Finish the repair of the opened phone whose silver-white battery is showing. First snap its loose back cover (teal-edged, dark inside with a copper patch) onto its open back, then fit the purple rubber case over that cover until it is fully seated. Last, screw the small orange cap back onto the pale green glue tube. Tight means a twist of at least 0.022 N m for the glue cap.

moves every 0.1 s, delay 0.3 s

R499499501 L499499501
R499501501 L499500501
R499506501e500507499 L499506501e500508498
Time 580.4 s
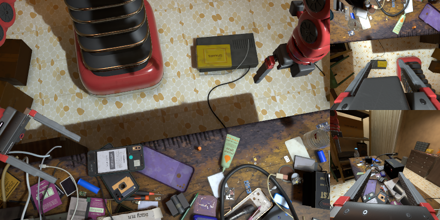C576 R454648258588520456456496410080e395654334 L569665309500600500402500482080e551580353

R499514501e500516499 L499514501e500516498
R499524501e500525499 L499523501e500525498
R499531501e500530500 L499530501e500530497
R499535501e500532500 L499534500e500532497
R499533501e500531500 L499532501e500532497
R499530501e500530499 L499529501e500530498
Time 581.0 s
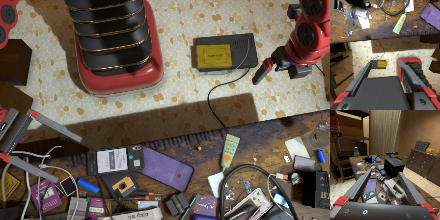C576 R454653259588520456456496410080e395660334 L569670309500600500402500482080e551586353

R499528501e500529499 L499528502e500530498
R500527501e500529498 L499527501e500529498
R500528501e500529499 L499528501e500530498
R500528501e500529499 L499528501e500529498
R499527501e500528499 L499527501e500529498
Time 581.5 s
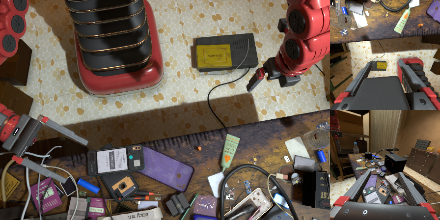C576 R454666259588520456456496410080e395672334 L568682309500600500402500482080e550598352

R499524501e500527498 L499523501e500527499
R499518500e500522497 L499517501e500522500
hold
hold
R499500501
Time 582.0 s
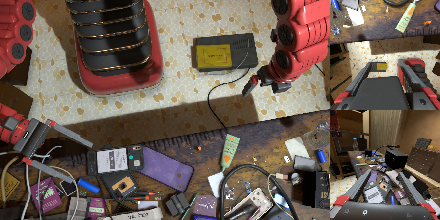C576 R454677259588520456456496410080e395683334 L568693309500600500402500482080e550609353

hold
hold
hold
R499509500504494501500 L492497491496498506500e508509501
R498519499508487502500 L486494482492495512500
R497527498511483504500 L481493475488493517500
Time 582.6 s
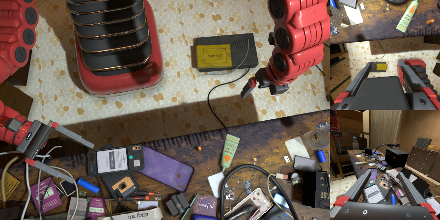C576 R454678258588520456456496410080e395685334 L568695309500600500402500482080e550610353

R496528498511481505500 L480492473487491519500
R497528501511482507500 L479491472487491520500
R497524502509483509500 L478490472486491521500
R499522503508485511500 L478491471486491521500
R500521504506486513500 L479490471486492520500
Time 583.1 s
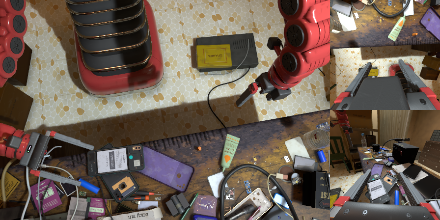C576 R454688258593528477475506403080e388678322 L562693300481597487406478475080e556616355

R501518503504488514500 L478490472486492520500
R502516503502489516500 L478489473486492520500
R503514504501491517500 L477489475485492520500
R505513505499491519500 L477488477485493519500
R506511506498492520500 L476487480484494518500
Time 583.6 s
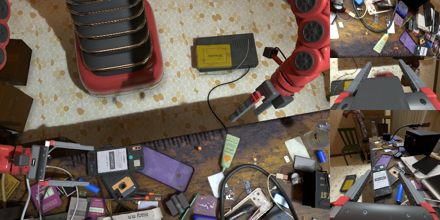C576 R455697258590543497492512401080e387666310 L554689288459585467418450472080e561628356

R506510506496493521500 L474486483483495517500
R506509507495494522500 L472485487482496517500e487541512
R506507506493494522500 L470484491481497516500e482541513
R507505506492495523500 L469481495480498514500
R508505507492495523500 L466479499478499513500
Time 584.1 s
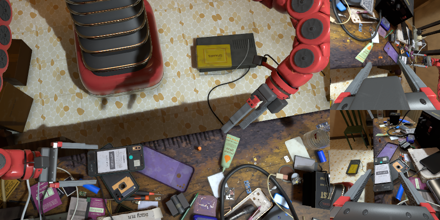C576 R457702260576565505500508400080e396660306 L544685280444564448435427479080e558644360

R508504506492495523500 L464479504477500512500
R508504505492495523500 L463478508476501511500
R507505505492495523500 L462478511476502510500e451543498
R507506505492496522500 L461478513475502509500
R508508504493496520500 L460479515476502508500
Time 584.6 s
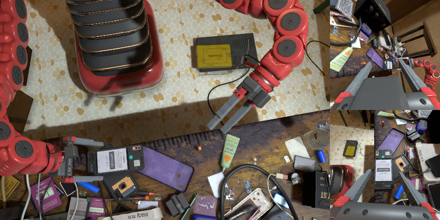C576 R460704262552585501506498400080e410657308 L532678280436537433450414500080e544662363

R509512503494497517500 L462479515476502508500e459536504
R508517502496498512500 L466481514479503507500e468531505
R507520501497499507500 L472485511483503506500e479525504
R505516501 L482489507488502504500e487516503
R503509500 L488493504e493511502
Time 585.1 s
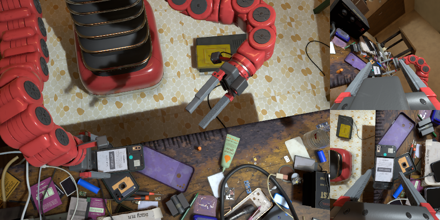C576 R463708264529596495512492401080e425655311 L518670285433507426460413528080e525676363

R501503500
hold
hold
hold
hold
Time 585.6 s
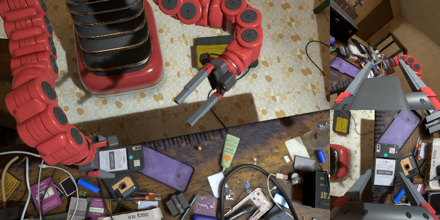C576 R465713264526596494512491401080e428657312 L513667287431497427463415538080e522680364

hold
hold
R499498501 L498498502
hold
hold
R499498501 L499498501
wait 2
R500503501
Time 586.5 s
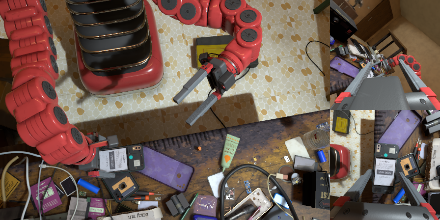C576 R464713264526596494512491401080e428658312 L513667287431497427463415538080e521680364

R501507501500500501500
R502510501
R503511501
R502508501
hold
hold
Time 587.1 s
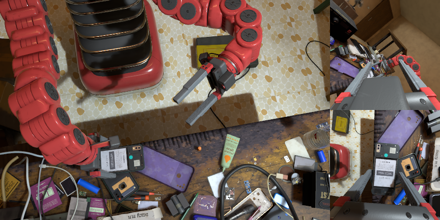C576 R465715264526596494513491401080e429658312 L513667287431497427463415538080e521680364

hold
R499499501501500500500
hold
hold
R499499500500500500460
R499499500500500500460
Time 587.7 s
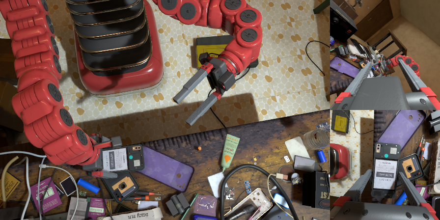C576 R465717264526597495513491401080e429659312 L513667287431497427463415538080e521680364

R499499501500500500460
R499499500499500500490
R500499500499500500490
R500499501500500500490
R500499501500500500500
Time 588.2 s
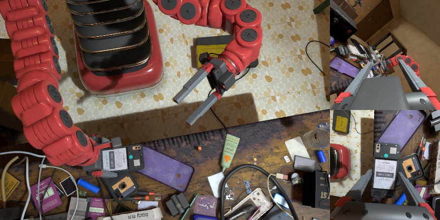C576 R465717264525597495513492401076e429659312 L513667287431497427463415538080e521680364

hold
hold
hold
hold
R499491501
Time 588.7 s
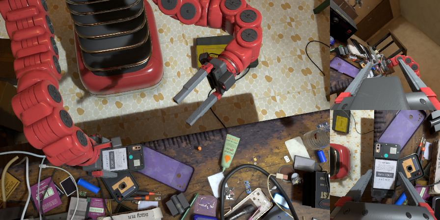C576 R465717264525597495513492401076e429659312 L513667287431497427463415538080e521680364

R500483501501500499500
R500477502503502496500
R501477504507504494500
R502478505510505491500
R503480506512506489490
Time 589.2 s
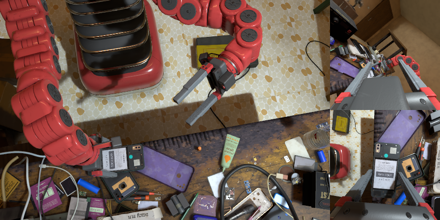C576 R466714264526597495512492401076e429657312 L513667287431497427463415538080e521680364

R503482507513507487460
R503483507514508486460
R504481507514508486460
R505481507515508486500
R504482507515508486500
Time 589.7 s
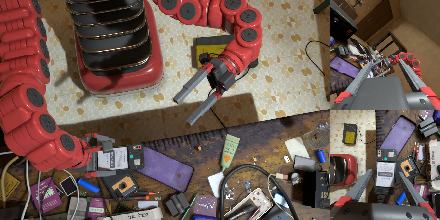C576 R467707266538592506505504400077e422652306 L513667287431497427463415538080e521680364

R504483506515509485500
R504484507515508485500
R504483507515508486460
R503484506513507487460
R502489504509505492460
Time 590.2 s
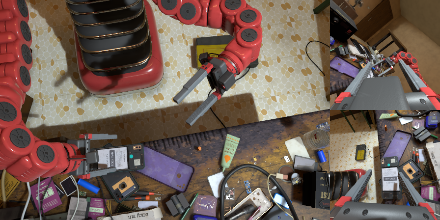C576 R469701268556581518496524403065e413649302 L513667287431497427463415538080e521680364

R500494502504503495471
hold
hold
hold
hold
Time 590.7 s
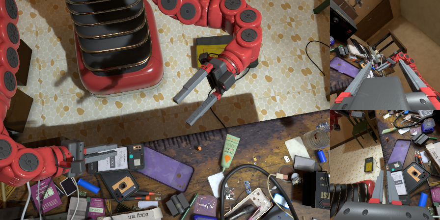C576 R470697269567570524493537408000e408649300 L513667287431497427463415538080e521680364

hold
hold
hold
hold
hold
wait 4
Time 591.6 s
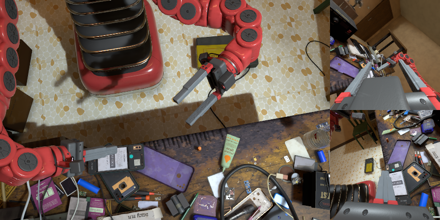C576 R470697270567570523493538408000e408649300 L513667287431497427463415538080e521680364

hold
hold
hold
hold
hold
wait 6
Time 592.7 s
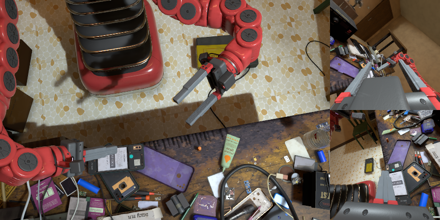C576 R470697270567570523493538408000e408649300 L513667287431497427463415538080e521680364

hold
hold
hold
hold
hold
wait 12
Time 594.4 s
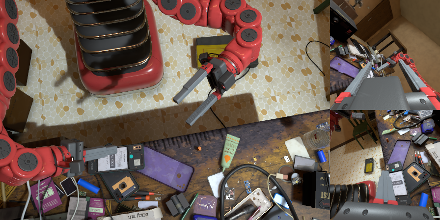C576 R470697270567570523493538408000e408649300 L513667287431497427463415538080e521680364

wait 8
R496503500494497503540
R493508498488495506540
R491511496483493509540
R490513496481492510540
R490514496481491510540
R490515495481491510540
R491514494481492509500
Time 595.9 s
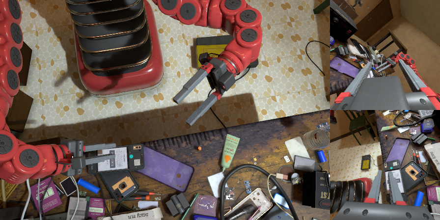C576 R468699268562577518496526403032e410652303 L513667287431497427463415538080e521680364

R492516495482493509500
R494518495484493508500
R498519496487494507500
R503520497491496505500
R505519499
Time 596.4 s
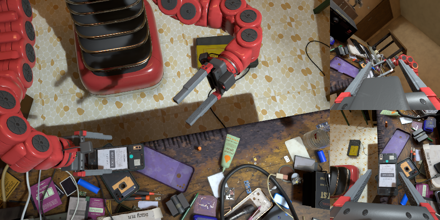C576 R464705267550586503505501400080e415659310 L513667287431497427463415538080e521680364

R505514500
R503508500
hold
hold
hold
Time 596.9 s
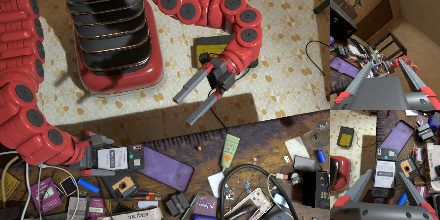C576 R465713265545589497510492401080e418663313 L513667287431497427463415538080e521680364

R501502500
R503506500
R505509500
R505509499499500500500
R504506499
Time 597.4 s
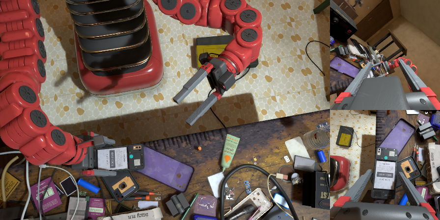C576 R466714265545589497510492401080e418663313 L513667287431497427463415538080e521680364

hold
hold
hold
hold
R499499501500500500460
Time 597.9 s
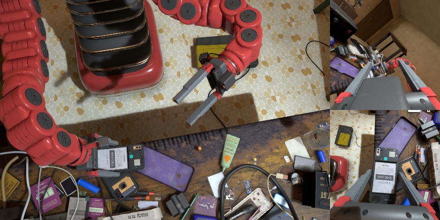C576 R468717265545589496510491401080e420664313 L513667287431497427463415538080e521680364

R499498501500500500460
R499498501500500500460
R499498501500500500490
R499498501500500500490
R500498501500500500490
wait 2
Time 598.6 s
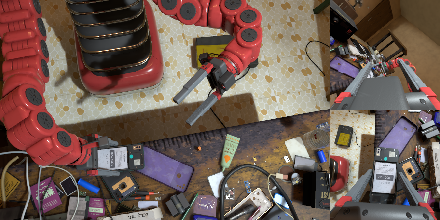C576 R468717265545589496510491401076e420664313 L513667287431497427463415538080e521680364

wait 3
R499491500500500499500
R499484501
R500478501503501497500
R501476503506503494500
R503475503509505491500
R504476505512506488500
R504477505514506487500
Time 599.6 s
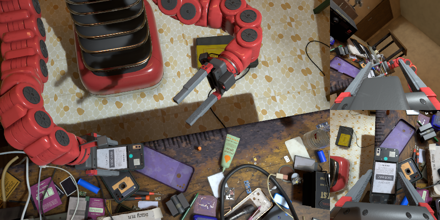C576 R468713265546589497509492401076e419662312 L513667287431497427463415538080e521680364

R503477506515507486500
R504477505515507485500
R504477505515507485500
R504478505515507485500
R503479505516507485500
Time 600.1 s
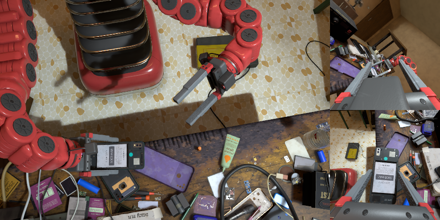C576 R469704266560580507501508400076e412658307 L513667287431497427463415538080e521680364

R504479505516508485500
R504479505516508485500
R503479505515508486500
R503479504515507486500
R503479504515507485500
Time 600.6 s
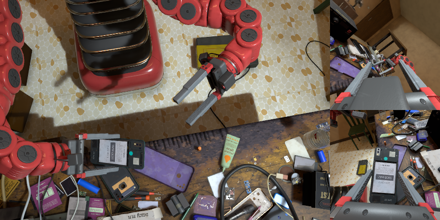C576 R472697268575564516495529405076e404657304 L513667287431497427463415538080e521680364

R503480504516507485500
R503480503515508485500
R503480503515508486500
R503480503515507485500
R503480504516507485500 L497500500
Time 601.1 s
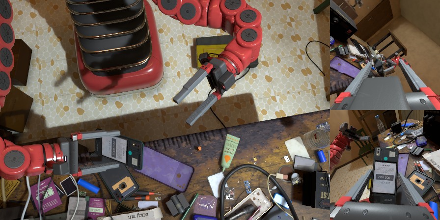C576 R473689269588544519494549413076e398659304 L513667287431497427463415538080e521680364

R502481503516507485500 L483504494497503505500e495512499
R502481503515507486500 L467510488495506509500e490522498
R502480503515507485500 L455515483493508513500e485526496
R503481503515507485500 L450518482493509515500
R502481502516508485500 L450517481493508515500
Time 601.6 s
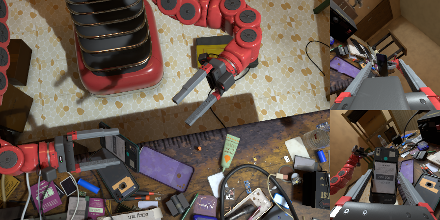C576 R474682270596523516497567426076e395664307 L511668286430495428465415540080e520683364

R502481502515507486500 L451513480494507513500
R501483502513506487500 L455506479496505509500
R500486502510505490500 L459499479497503506500
R501490502507503493500 L467495480
L475493484
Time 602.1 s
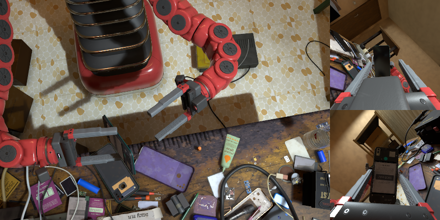C576 R476675270600501509504581441076e395672313 L492674278425475439487415551080e515689361

L484495489
R500498502501500499500
L496497498
hold
hold
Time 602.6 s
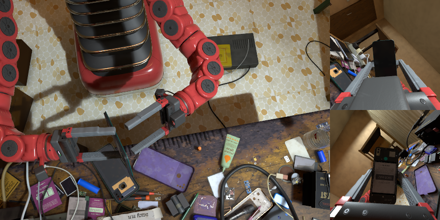C576 R476673270600493505509585448076e395674315 L481673271425471441491415553080e511688357

hold
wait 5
L496498499
L493497497501500500500
L490496495
L490495494
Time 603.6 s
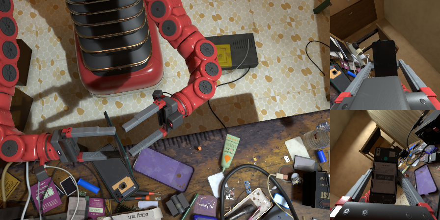C576 R476673271600493505509585448076e395675315 L480673271425471440491415552080e510688357

L492496496
hold
hold
hold
hold
